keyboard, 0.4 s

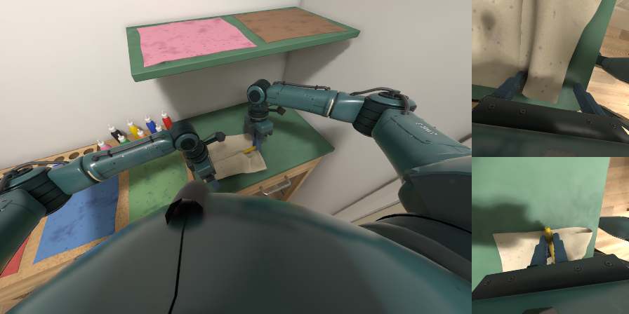R 83 476 400, 5 98 -19, 49 -19 -85, 13. L -84 491 281, 21 98 4, 38 -4 -92, 98. Base. Head -13 54. Camera 1309, 0 81 59, 100 0 0

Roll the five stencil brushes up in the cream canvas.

R> d9 r1 w5 x4
